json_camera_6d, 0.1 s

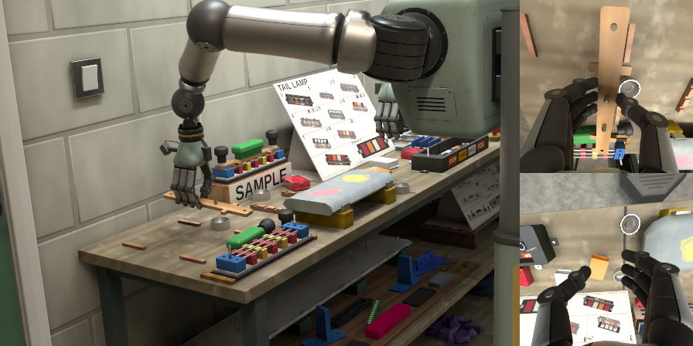R 376 -118 2108, 5 97 25, -60 23 -76, 45, tips 0 -32 145, 23 31 146, 0 30 146, -23 30 147. L -149 61 1809, 7 96 29, 61 -27 74, 23, tips 0 22 145, 23 -19 147, 0 -19 147, -23 -19 147. Base. Camera 585, -6 -97 -25
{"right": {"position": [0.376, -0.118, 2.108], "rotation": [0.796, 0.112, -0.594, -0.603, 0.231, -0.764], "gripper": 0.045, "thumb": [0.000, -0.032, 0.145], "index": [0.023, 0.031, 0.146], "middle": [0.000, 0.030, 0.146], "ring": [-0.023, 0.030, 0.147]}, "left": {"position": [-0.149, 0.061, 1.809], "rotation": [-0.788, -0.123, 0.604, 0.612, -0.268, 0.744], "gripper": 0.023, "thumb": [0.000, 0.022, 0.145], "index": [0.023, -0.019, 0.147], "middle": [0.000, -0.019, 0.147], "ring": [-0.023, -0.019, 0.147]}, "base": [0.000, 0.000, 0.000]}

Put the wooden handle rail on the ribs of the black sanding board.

{"right": {"position": [0.376, -0.118, 2.108], "rotation": [0.796, 0.111, -0.595, -0.603, 0.231, -0.764], "gripper": 0.045, "thumb": [0.000, -0.032, 0.145], "index": [0.023, 0.031, 0.146], "middle": [0.000, 0.031, 0.146], "ring": [-0.023, 0.031, 0.146]}, "left": {"position": [-0.139, 0.062, 1.786], "rotation": [-0.878, -0.074, 0.473, 0.475, -0.272, 0.837], "gripper": 0.008, "thumb": [0.000, 0.005, 0.138], "index": [0.023, -0.010, 0.144], "middle": [0.000, -0.010, 0.144], "ring": [-0.023, -0.011, 0.144]}, "base": [0.000, 0.000, 0.000]}
